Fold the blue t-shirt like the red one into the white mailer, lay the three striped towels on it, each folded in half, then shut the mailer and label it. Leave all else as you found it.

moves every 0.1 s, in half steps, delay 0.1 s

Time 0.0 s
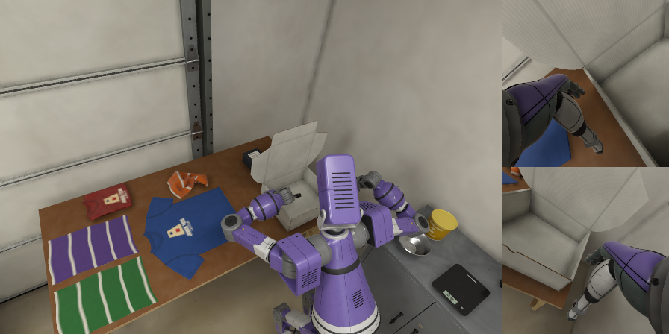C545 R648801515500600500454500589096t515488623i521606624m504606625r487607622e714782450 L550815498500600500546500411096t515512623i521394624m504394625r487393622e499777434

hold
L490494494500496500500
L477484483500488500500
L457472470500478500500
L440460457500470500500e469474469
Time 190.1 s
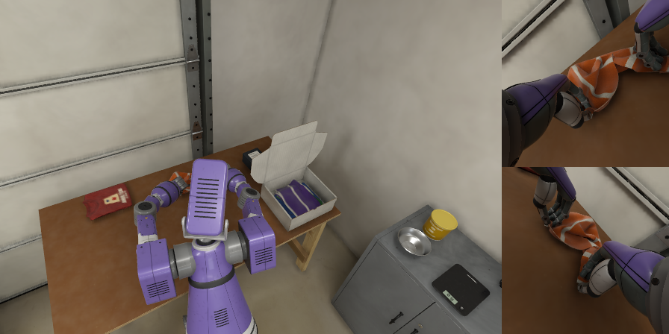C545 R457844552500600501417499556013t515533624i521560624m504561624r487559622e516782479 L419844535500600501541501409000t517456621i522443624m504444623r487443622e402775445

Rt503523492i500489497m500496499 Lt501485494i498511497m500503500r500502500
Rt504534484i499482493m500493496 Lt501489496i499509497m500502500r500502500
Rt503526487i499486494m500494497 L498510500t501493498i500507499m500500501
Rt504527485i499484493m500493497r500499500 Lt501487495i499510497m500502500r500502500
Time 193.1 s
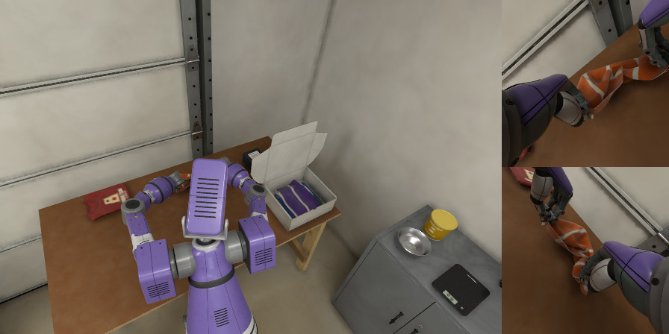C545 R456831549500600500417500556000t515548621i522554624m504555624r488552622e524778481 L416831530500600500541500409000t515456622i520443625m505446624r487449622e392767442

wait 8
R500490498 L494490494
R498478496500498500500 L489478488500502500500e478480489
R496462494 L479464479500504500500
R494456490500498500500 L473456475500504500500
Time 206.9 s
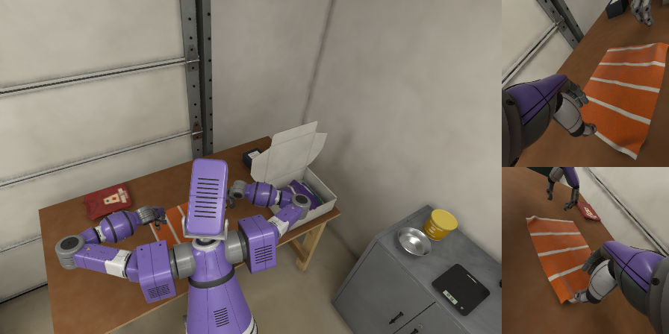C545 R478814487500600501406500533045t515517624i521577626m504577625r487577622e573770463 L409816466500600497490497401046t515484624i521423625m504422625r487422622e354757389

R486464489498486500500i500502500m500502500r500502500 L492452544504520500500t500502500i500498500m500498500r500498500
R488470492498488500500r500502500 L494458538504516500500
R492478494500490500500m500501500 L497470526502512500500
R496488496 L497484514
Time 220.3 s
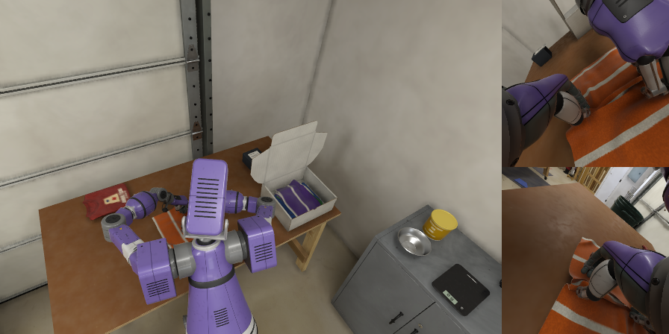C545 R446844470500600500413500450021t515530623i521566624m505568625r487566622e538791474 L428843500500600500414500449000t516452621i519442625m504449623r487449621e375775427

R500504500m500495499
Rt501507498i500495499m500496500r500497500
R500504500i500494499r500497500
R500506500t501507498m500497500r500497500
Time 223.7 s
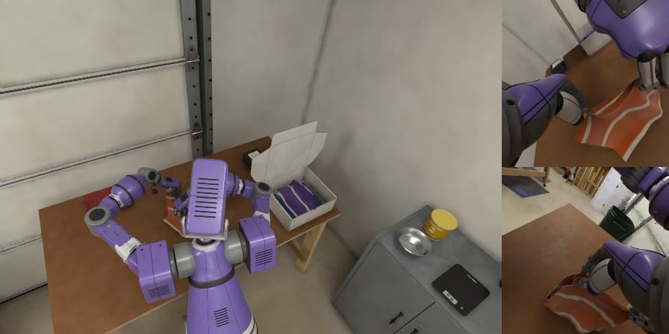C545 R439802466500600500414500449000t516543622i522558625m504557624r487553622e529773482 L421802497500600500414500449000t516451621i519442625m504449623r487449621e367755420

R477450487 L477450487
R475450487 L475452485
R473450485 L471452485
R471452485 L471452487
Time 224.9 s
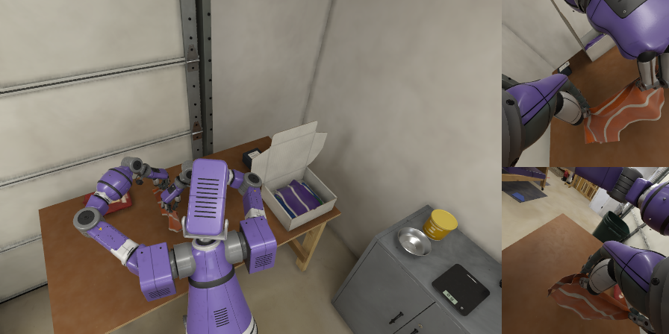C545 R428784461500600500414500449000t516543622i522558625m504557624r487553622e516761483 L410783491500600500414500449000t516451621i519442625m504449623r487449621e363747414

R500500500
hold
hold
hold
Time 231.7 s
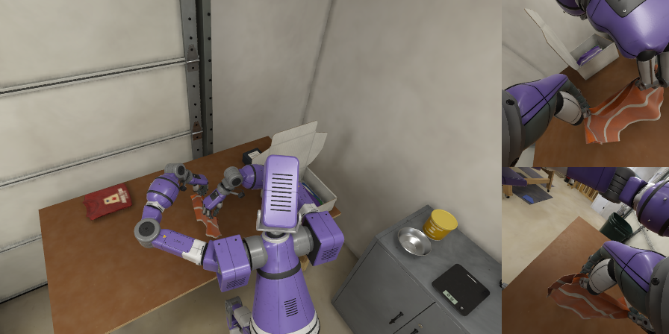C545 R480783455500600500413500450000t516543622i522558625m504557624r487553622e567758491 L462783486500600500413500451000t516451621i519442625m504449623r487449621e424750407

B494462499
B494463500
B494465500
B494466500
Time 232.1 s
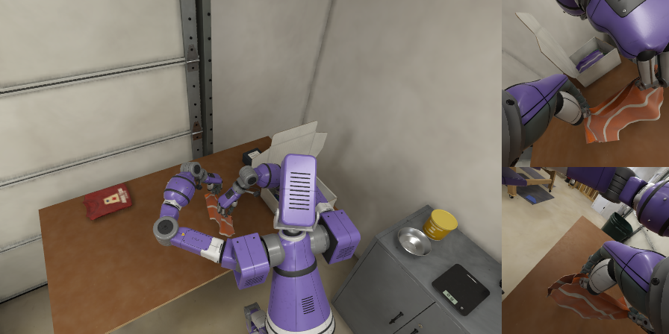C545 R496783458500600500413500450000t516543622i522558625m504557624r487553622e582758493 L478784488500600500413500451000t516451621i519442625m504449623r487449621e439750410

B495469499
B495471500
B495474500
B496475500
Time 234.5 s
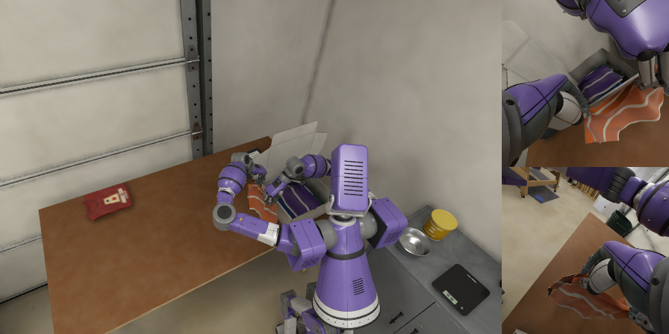C545 R548783478500600500413500451000t516543622i522558625m504557624r487553622e634758513 L530783508500600499413500451000t516451621i519442625m504449623r487449621e491750430

B502492500
hold
hold
hold
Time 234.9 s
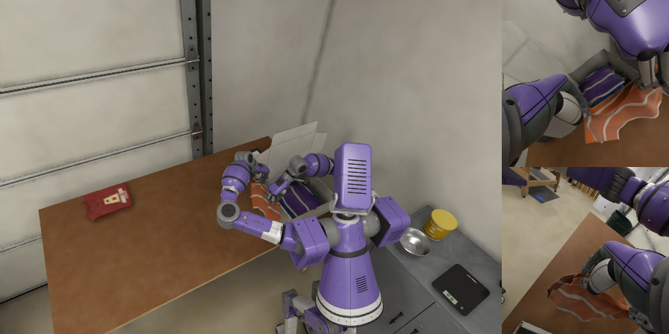C545 R549783479500600500413500451000t516543622i522558625m504557624r487553622e636758514 L531784509500600500413500451000t516451621i519442625m504449623r487449621e493750431

hold
hold
hold
hold
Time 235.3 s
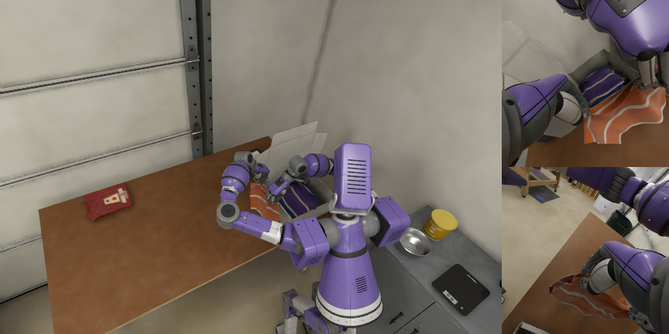C545 R549783479500600500413500451000t516543622i522558625m504557624r487553622e636758514 L531783509500600500413500451000t516451621i519442625m504449623r487449621e493750431

hold
hold
hold
hold
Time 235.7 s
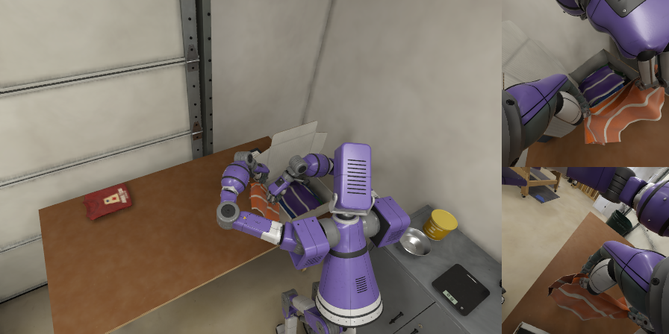C545 R549783479500600500413500451000t516543622i522558625m504557624r487553622e636758514 L531783509500600500413500451000t516451621i519442625m504449623r487449621e493750431

hold
hold
hold
hold
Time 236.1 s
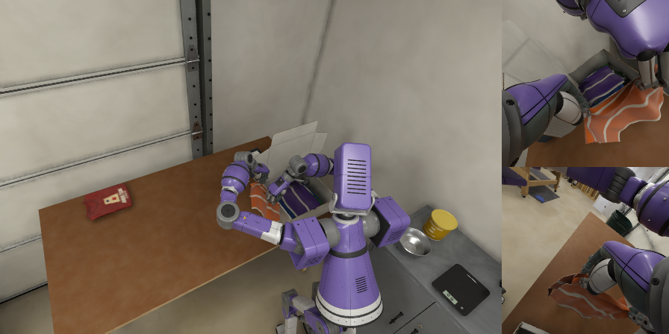C545 R549783479500600500413500451000t516543622i522558625m504557624r487553622e636758514 L531783509500600500413500451000t516451621i519442625m504449623r487449621e493750431

hold
hold
hold
hold
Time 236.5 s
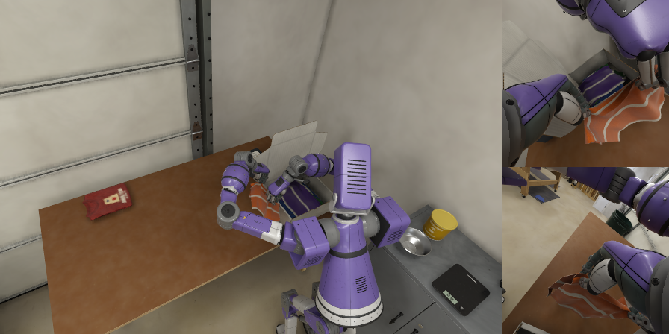C545 R549783479500600500413500451000t516543622i522558625m504557624r487553622e636758514 L531783509500600500413500451000t516451621i519442625m504449623r487449621e493750431

hold
hold
hold
hold
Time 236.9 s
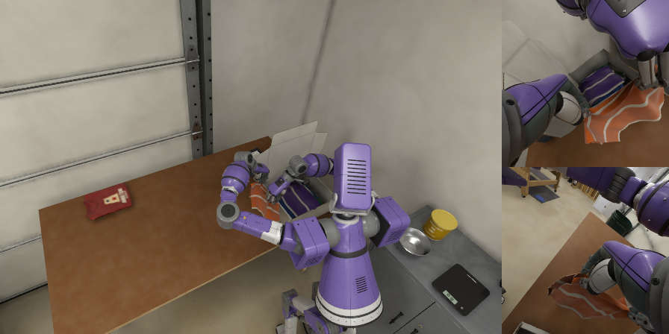C545 R549783479500600500413500451000t516543622i522558625m504557624r487553622e636758514 L531783509500600500413500451000t516451621i519442625m504449623r487449621e493750431

hold
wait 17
R508502504 L508500504
R516504511 L516502511
R525506519 L525502519
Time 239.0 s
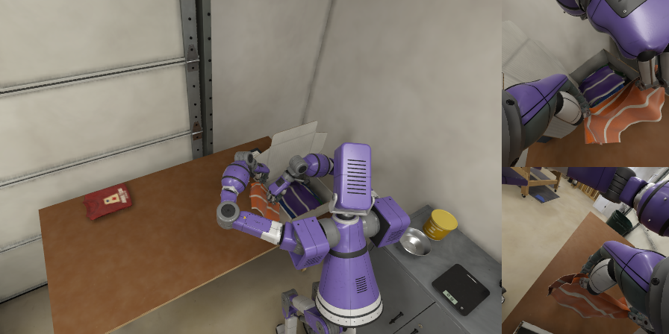C545 R551784479500600500413500451000t516543622i522558625m504557624r487553622e637759514 L533784510500600500413500451000t516451621i519442625m504449623r487449621e493750432

R531508525 L531502523
R535510527 L535502525
R533510525 L533502525500498500500
R535508525 L533502525
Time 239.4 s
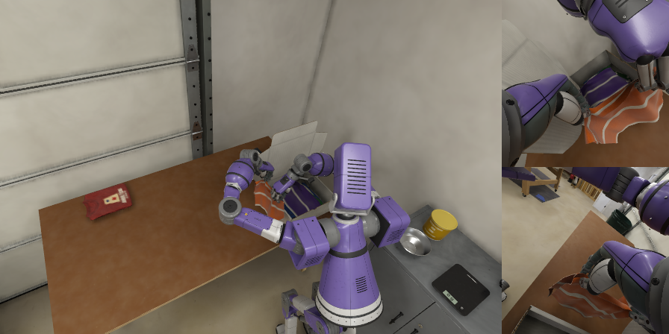C545 R557786485500600500413500451000t516543622i522558625m504557624r487553622e645761516 L540784515500600499413500451000t516451621i519442625m504449623r487449621e495750438

R535508525500498498500 L535502525
R535510525 L535504525502500500500
R533510525 L535504525e513490525
R533510525 L533504525e515494529
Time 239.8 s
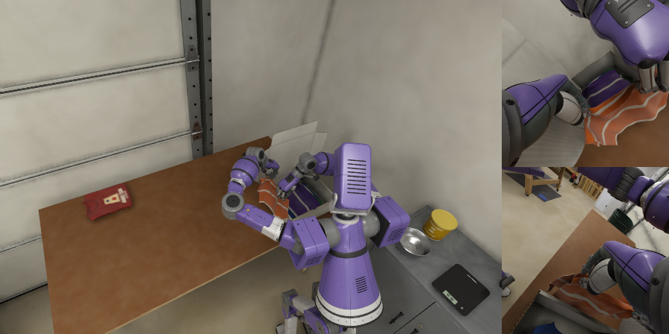C545 R564788490500600500413500450000t516543622i522558625m504557624r487553622e652763517 L547785521500600500413500450000t516451621i519442625m504449623r487449621e498749444

R535510525 L535502525e517496531
R535514523 L535506523500498500500
R533512523 L535506523
R533516521 L535512521
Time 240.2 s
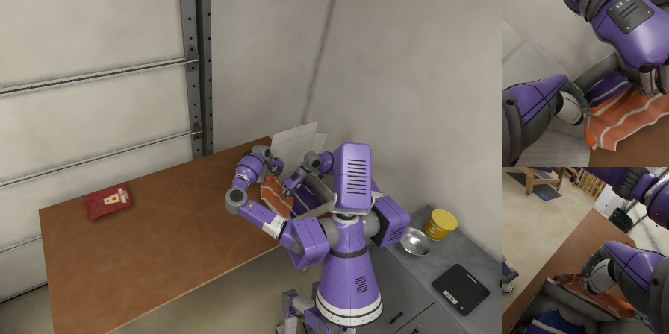C545 R572790495500600500413500450000t516543622i522558625m504557624r487553622e660766517 L554786526500600500414500450000t516451621i519442625m504449623r487449621e502749450

R533516521 L535512521
R533518519 L535514521
R531518519e536508495 L535514519
R531520519e536506495 L535516519
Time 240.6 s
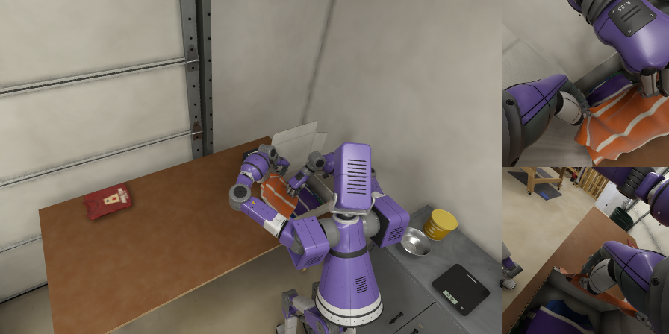C545 R578794499500600500413500450000t516543622i522558625m504557624r487553622e667768516 L561789530500600500414500450000t516451621i519442625m504449623r487449621e505750456

R531520519 L533516519
R531522517 L533520519
R531522517 L533518519e521500525
R529524517 L531522519e519500521
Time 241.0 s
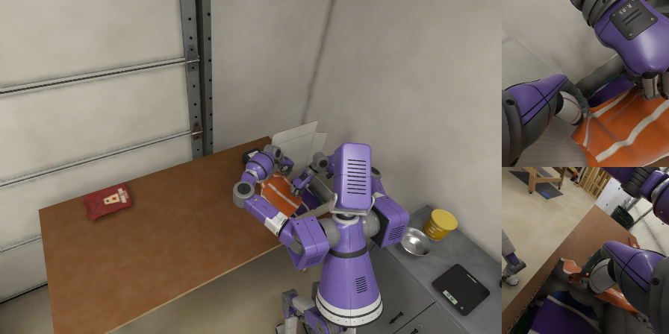C545 R585798503500600500413500450000t516543622i522558625m504557624r487553622e674770514 L568793534500600500414500450000t516451621i519442625m504449623r487449621e510751461

R527524517 L529524517
R525526515 L529528517
R523528515 L527530517
R523530515 L529532515
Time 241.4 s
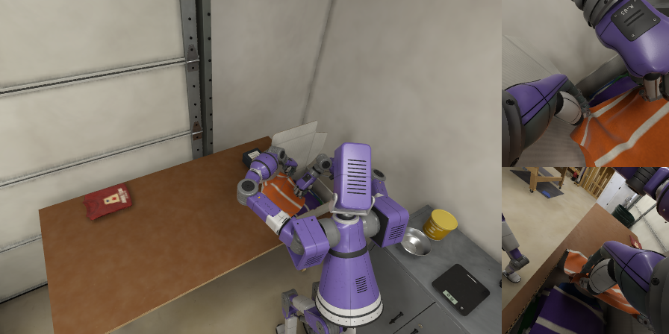C545 R590803506500600500413500450000t516543622i522558625m504557624r487553622e680773512 L574798538500600500414500450000t516451621i519442625m504449623r487449621e514753466

R525530515 L527532515
R525528513 L525530515
R523528513 L527532515
R521528513 L527532515
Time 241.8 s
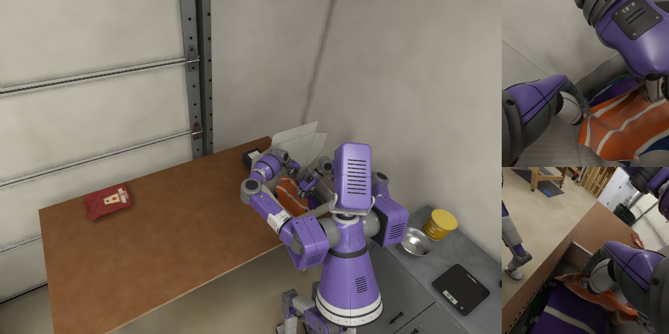C545 R595810509500600500413500450000t516543622i522558625m504557624r487553622e685776510 L580805541500600500414500450000t516451621i519442625m504449623r487449621e518756469

R521528513 L525532515
R521528513 L523532515
R521530513 L523534513
R520530511 L523536513e521512515
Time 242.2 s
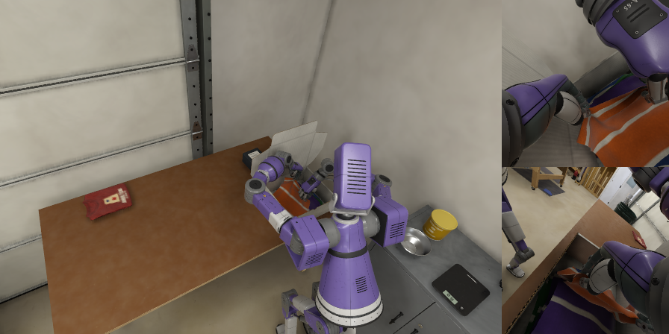C545 R600816512500600500413500450000t516543622i522558625m504557624r487553622e689778508 L585811544500600500414500450000t516451621i519442625m504449623r487449621e523760473

R520530511 L521536513
R519528513 L523534513
R521526513e516500491 L523534515
R523526513 L525532515
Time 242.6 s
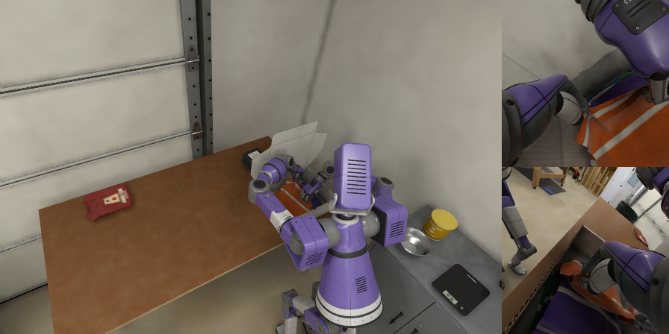C545 R604822514500600500413500450000t516543622i522558625m504557624r487553622e692780506 L590819547500600500414500450000t516451621i519442625m504449623r487449621e528763476

R523524513 L525530515
R523524513 L527530515
R527520517 L529528517
R529518517 L531526517
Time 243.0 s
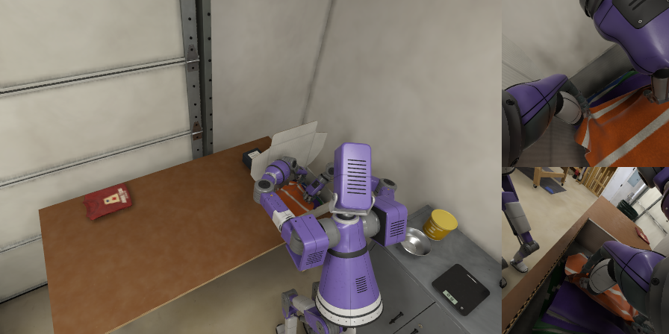C545 R609826517500600500413500450000t516543622i522558625m504557624r487553622e695780504 L596825550500600500414500450000t516451621i519442625m504449623r487449621e534767479

R529516517 L529524517
R525512515 L525518515
R520508511 L518512511
L510506506
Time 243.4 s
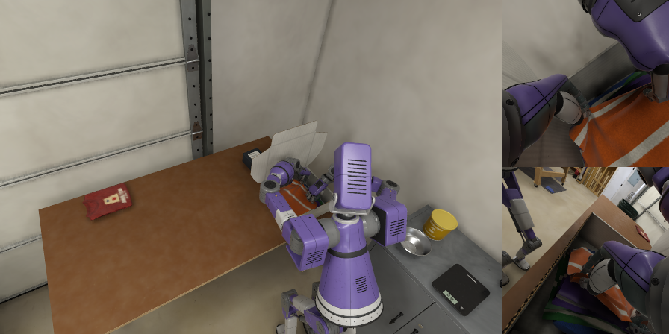C545 R614829520500600500413500450000t516543622i522558625m504557624r487553622e698781502 L601829553500600500414500450000t516451621i519442625m504449623r487449621e541770481

R504500502
hold
hold
R502502500500498502500 L502500500t504473483
R502502502t501508497i498491497m501497499r500502500 L504502502t502481490i501518493m500503499r500498500
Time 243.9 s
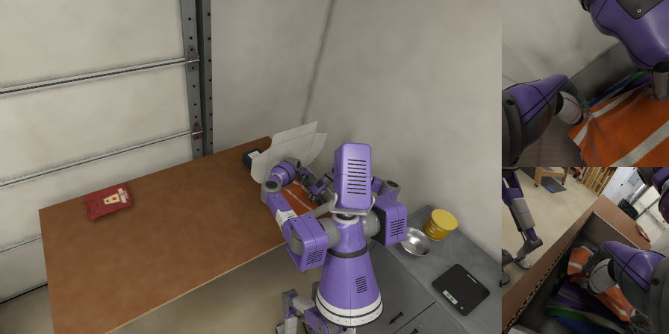C545 R615829521500600500413500450000t516543622i522558625m504557624r487553622e699781502 L601829554500600500414500450000t516451621i519442625m504449623r487449621e542770481

R502502502t500494501i499502499m500505500r500509500 Lt500502500i502504498m500493502r500491500
Rt499481503i499512500m500513501r500517500 Lt499521503i501492500m500484502r500486500
Rt499479503i500513500m500514501r500514500 Lt497524503i500491499m500483502r501489500
Rr500510500 Lt498524503i500490500m500486501r500490500
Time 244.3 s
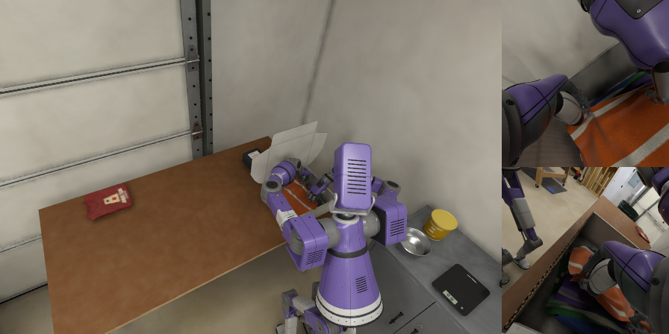C545 R615829521499600500414500449015t516534623i521564625m504564625r487565622e699781502 L602829554500600500414500450006t516461622i521439625m504440624r487439621e542770482

Rt500493500 Lt499510501i500495500m500495500
Rt500499500i500501500 Lt500502500m500499500
Lt500498500i500501500r500499500
R500498500i500499500m500499500 L500496500
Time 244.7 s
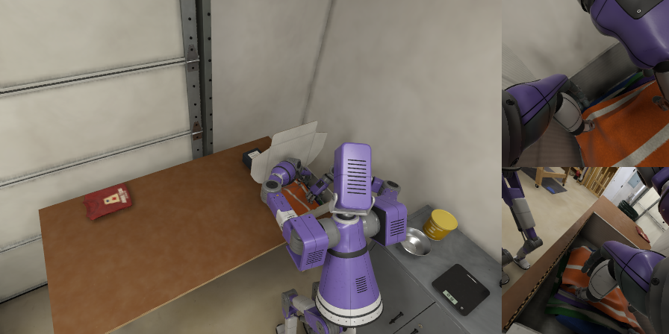C545 R615829521499600500414500449033t515523624i521571625m504571625r487571622e699781502 L602829554500600500414500450029t515475624i521432625m504431625r487432621e542770482

R502484500 L500484498
R502466500 L502468498i500499500r500499500
R502446502 L500446494e486464501
R504432502t500499500i500501500m500501500 L498432490t500502500i500498500m500498500r500498500e480456499
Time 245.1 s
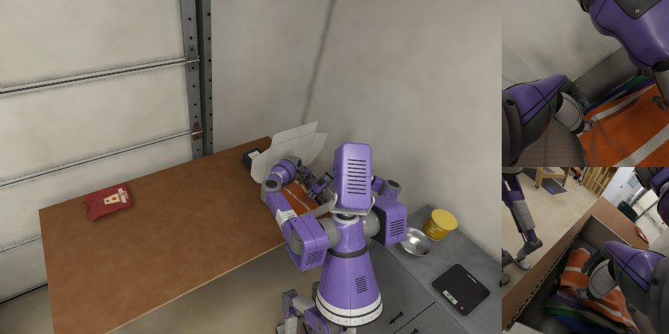C545 R616823521499600500414499449032t515523625i521570625m504570625r487571622e699779502 L602823553500600500414500450028t515475624i521432625m504431625r487431621e541766482

R504426502 L493424486e474454495
R506430502i500502500m500502500r500501500 L489430482t500503500i500498500m500498500r500498500e470460489
R512440504500504500500t500499500 L477438475500496498500e459462484
R518454507498510500500t500498500i500502500m500502500r500502500 L465450467500492498500t500502500i500498500m500498500r500498500
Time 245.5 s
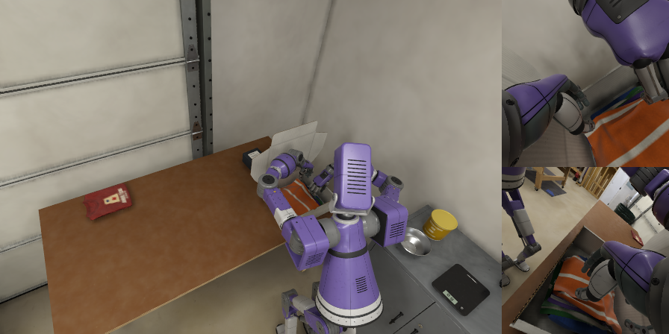C545 R617809522499600500413500450034t515522625i521572625m504572625r487572622e700773503 L599808549500600501414500449033t515477624i521430625m504429625r487429621e534757480

R522466509498514500500e518478493 L454460458498488500500
R525472513500514498500t500498500i500502500m500502500r500502500 L450466456498486500500t500502500i500498500m500498500r500498500
R529476513500516498500 L446472454498484500500
R529478513500516500500t500498500i500502500m500502500r500502500 L444472454500484500500t500502500i500497500m500498500r500498500
